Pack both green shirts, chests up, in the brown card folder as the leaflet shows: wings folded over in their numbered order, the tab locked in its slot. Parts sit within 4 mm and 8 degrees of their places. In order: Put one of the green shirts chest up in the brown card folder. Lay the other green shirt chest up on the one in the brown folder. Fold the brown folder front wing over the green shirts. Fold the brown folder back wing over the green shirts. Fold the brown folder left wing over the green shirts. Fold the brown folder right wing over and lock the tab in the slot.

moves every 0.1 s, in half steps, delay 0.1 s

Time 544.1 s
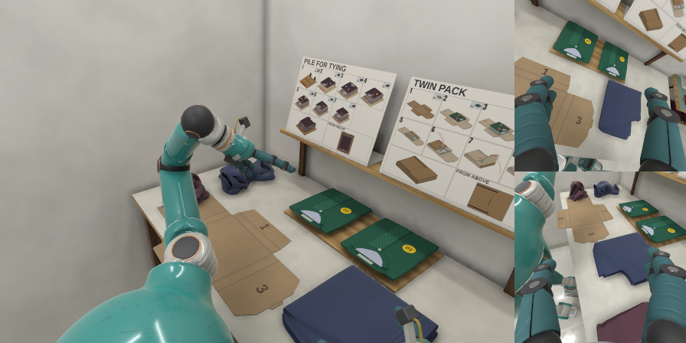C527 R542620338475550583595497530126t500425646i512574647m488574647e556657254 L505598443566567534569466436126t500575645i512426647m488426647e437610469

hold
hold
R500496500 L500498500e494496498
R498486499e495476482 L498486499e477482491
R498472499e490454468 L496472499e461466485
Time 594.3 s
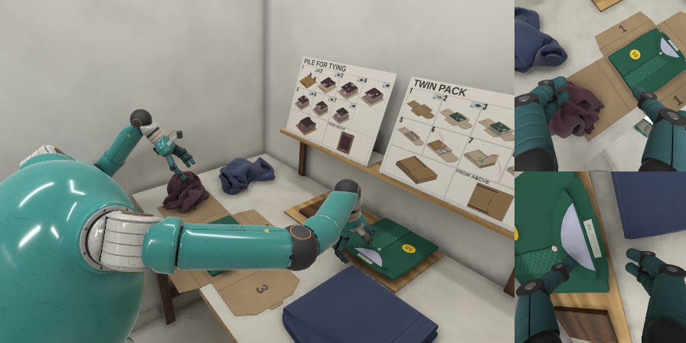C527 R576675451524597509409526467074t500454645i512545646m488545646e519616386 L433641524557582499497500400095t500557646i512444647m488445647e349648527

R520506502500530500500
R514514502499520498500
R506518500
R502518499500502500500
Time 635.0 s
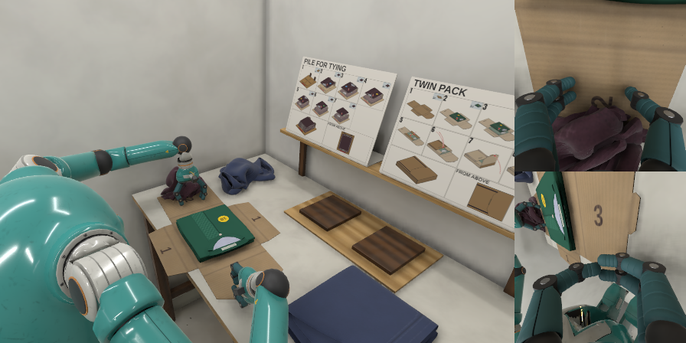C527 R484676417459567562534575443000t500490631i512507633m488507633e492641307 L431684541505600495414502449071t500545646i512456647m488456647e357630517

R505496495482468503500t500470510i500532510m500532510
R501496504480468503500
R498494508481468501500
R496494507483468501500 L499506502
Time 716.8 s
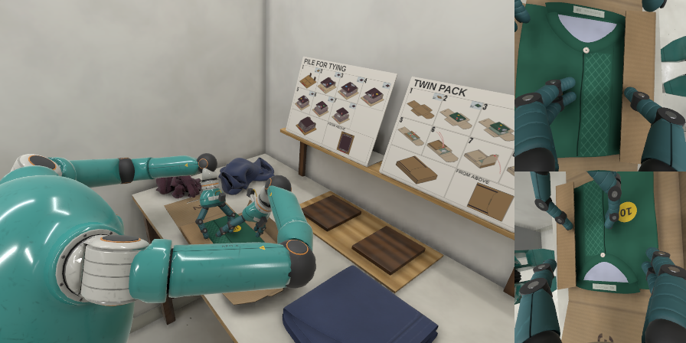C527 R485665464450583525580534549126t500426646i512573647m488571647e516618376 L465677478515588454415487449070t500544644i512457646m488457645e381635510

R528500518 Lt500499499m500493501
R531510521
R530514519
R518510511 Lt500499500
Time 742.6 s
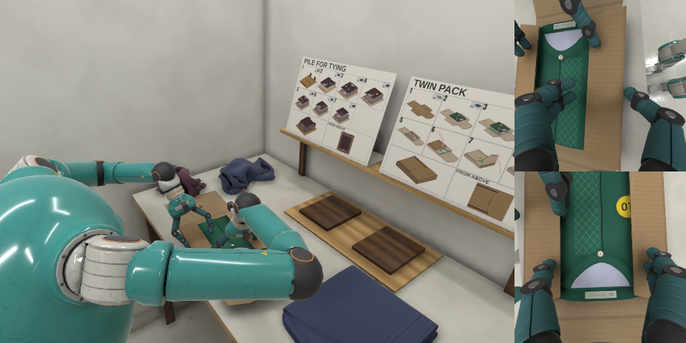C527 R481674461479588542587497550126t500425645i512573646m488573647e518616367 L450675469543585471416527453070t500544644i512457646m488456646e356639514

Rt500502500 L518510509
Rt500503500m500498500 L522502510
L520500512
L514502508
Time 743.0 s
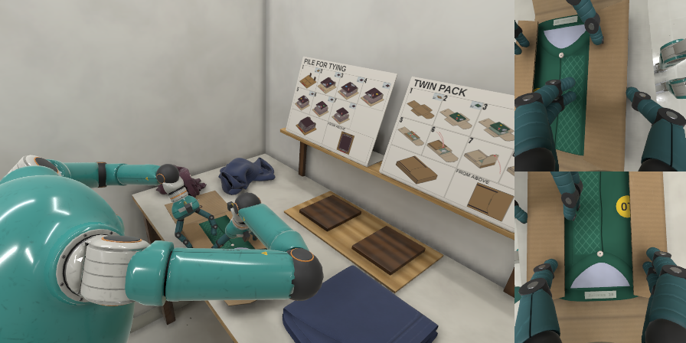C527 R481675461479588543587497550126t500428646i512573646m488572647e518616367 L453677470543586471416526453073t500547644i512457646m488456646e358640513

Rt500499500 L510502507t500496500
L507502504
Rt500498500 L502500501500498500500t500495500
L495500496499498502500
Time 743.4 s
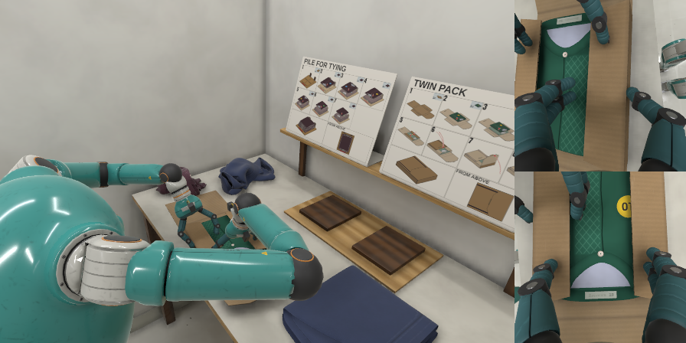C527 R481675461479588543587497550126t500427646i512573646m488573646e518616367 L454677471543586471416526453073t500547644i512457646m488456646e359640513

Rm500498501 L489496495497500503500t500495499
Rt500499500 L488484492493500509500t500495499
L495474496492500514500t500499500
L510470507491500518500t500502500
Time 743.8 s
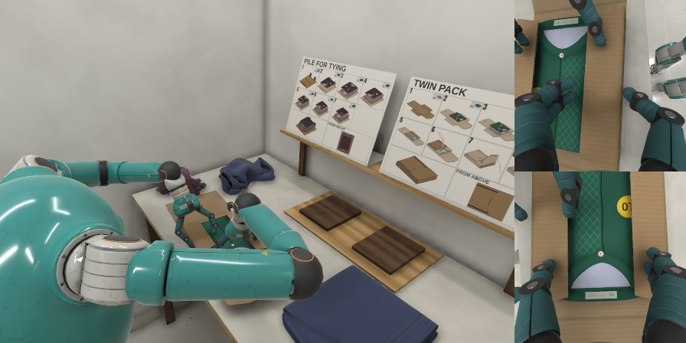C527 R481675461479588543587497549126t500425645i512573646m488573646e518616367 L452675470539587468415520451067t500541644i512457646m488456646e359639514

L525474515488500521500
Rt500502501 L538484521488500521500t500502500
L543496523488500521500
Rt500503501 L547506526488500521500
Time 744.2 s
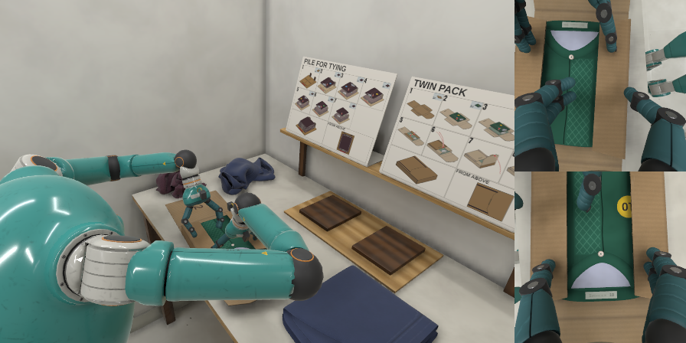C527 R481675461479588543587497549126t500424645i512573646m488573646e518616367 L456670473527588461413505450069t500543644i512457646m488456646e369634514

L547510526491500518500
Rt500503501 L529506516495500511500
Rt500503501
hold
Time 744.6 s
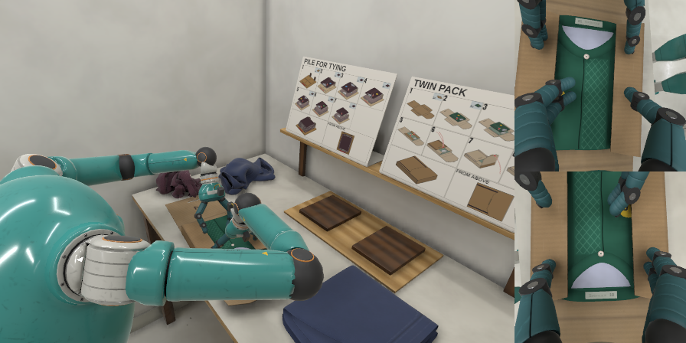C527 R481675461479588542587497550126t500425645i512573646m488573646e518616367 L465671477514588454414489451070t500544644i512457646m488456646e382632511

Rt500504501m500497501
L509500507500496500500
L540494526501486504500
L571488543500478508500
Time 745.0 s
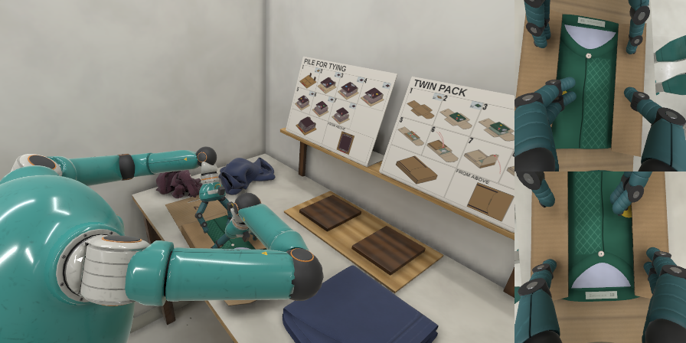C527 R480675461479588542587497550126t500426645i512573646m488573646e518616367 L466671479515588455415489449070t500544644i512457646m488457646e382632511

L581492550500474508500
L579502550500472508500
Rt500503502 L574512548500470508500
L566520540502470509500
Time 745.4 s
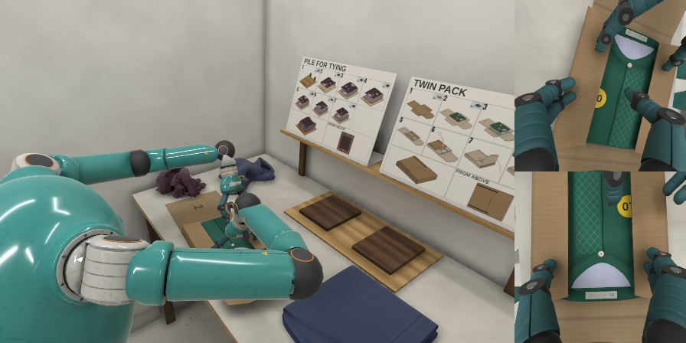C527 R480675461479588542587497550126t500426645i512573646m488573646e518616367 L481670488517589457426483435070t500544644i512457646m488457646e396626506

L543528523503472511500
Rt500502501 L521532506504474509500
L499524496501484504500
L484514489
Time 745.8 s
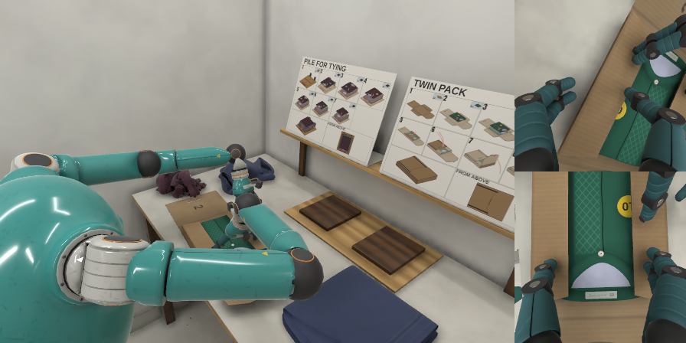C527 R481675461479588542587497550126t500426646i512573646m488573646e518616367 L491676493519591462444478420070t500544644i512457646m488457646e406623499

L480504490
L482502489
Rt500501500m500497502 L484500491
L486502492
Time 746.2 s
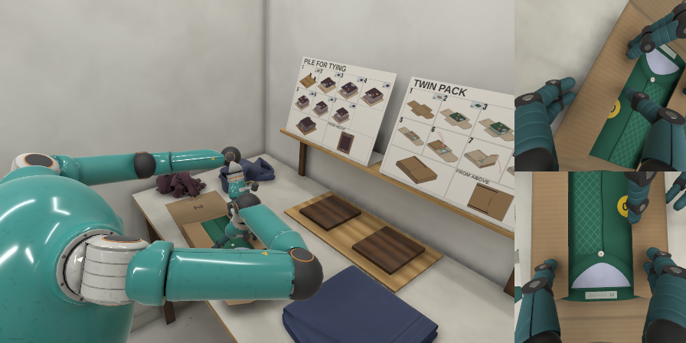C527 R481675461479588542587497550126t500426646i512573646m488572647e518616367 L487677490520591462444479420071t500544644i512457646m488455646e401626502

L491502495m500503500
Lm500504500
Rm500501499 L498502499m500505500
Rt500501500 Lm500506499
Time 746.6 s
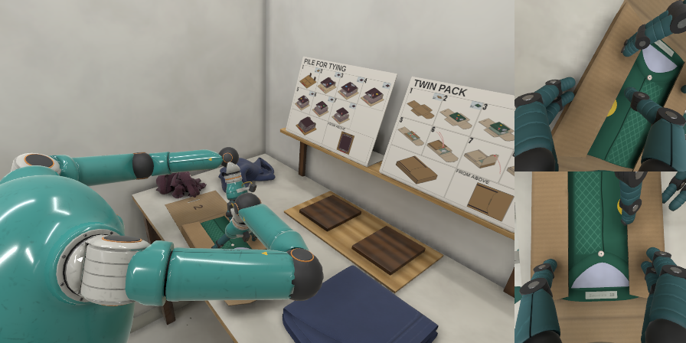C527 R480675461478588542587497550126t500426646i512573646m488570648e518617367 L486677490520591462444479420071t500544644i512457646m488454645e399627504

Rm500502499
Rm500502499 L495502496m500507499
Rm500502499 L493500496
Rm500502499 L491500495m500507500
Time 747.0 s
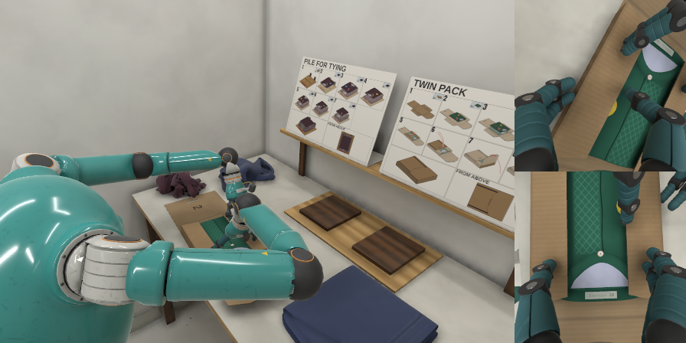C527 R480675461478588542587497550126t500425645i512573646m488572647e518617367 L485677490520591462444479420070t500544644i512457646m488455645e399627504

Rm500502499 L493500494
Rm500502499
Rt500503501 L499500498m500508500
hold
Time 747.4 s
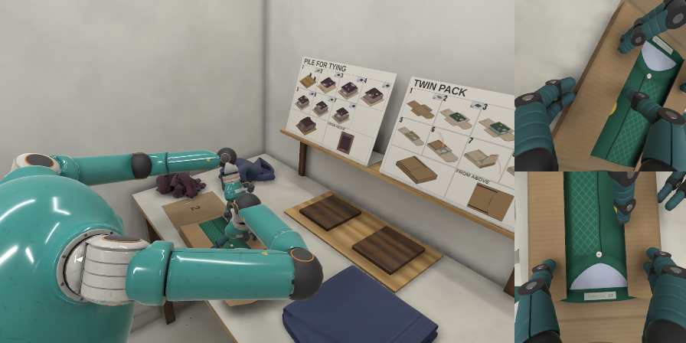C527 R480675461478588542587497550126t500425645i512573646m488573646e518617367 L484677489520591462444479420071t500544644i512457646m488455645e398627505

Lm500508501
Lm500508501
hold
Lm500509500
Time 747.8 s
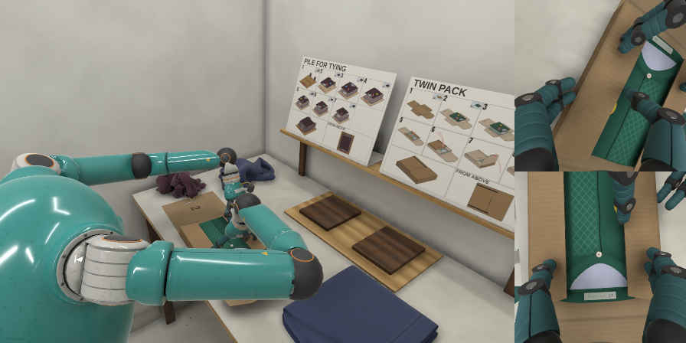C527 R480675461478588542587497550126t500426645i512573646m488574646e518617367 L484677489520591462444479420070t500544644i512457646m488456646e398627505

Rt500503502
Rm500500501
L501494498
L504484499m500508499
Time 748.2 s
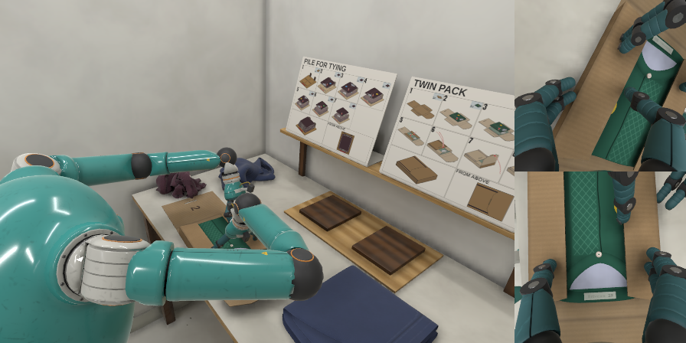C527 R480675461478588542587498550126t500426646i512573646m488574646e518617367 L484677489520591462444479420070t500544644i512457646m488457646e398627505

Rm500499500 L501478498m500508499
Rm500498500 L493480496
L489490495m500501499
Rm500497501 L491498495m500495500
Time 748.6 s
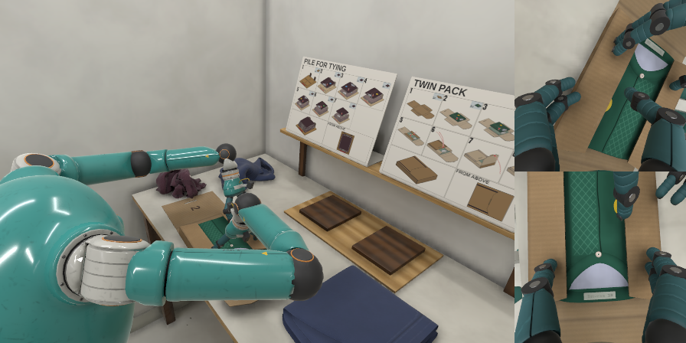C527 R480675461479588542587497550126t500426646i512573646m488575646e518617367 L483673488519591462444478420066t500544644i512457646m488464645e397626505

Rt500502500 L495508496m500493500
Rm500496501 L498516499
Rm500495502 L498514499
L496510499
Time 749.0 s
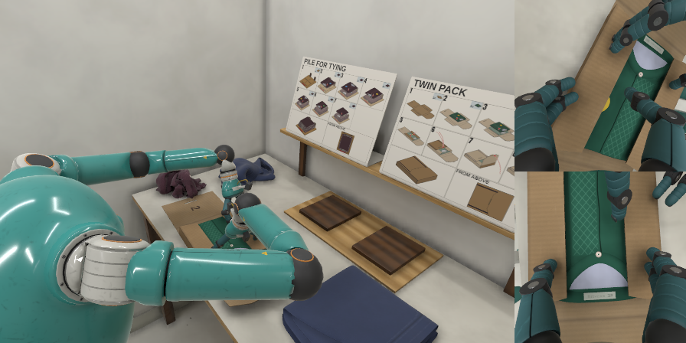C527 R480675461478588542587497550126t500426646i512573646m488574646e518617367 L482674488520590462444479420068t500544644i512457646m488460644e396627506

Rm500499501 L495510496m500496501
Rm500501500 L493510496499500502500m500495502
L491510495m500495502
L491510495m500495502
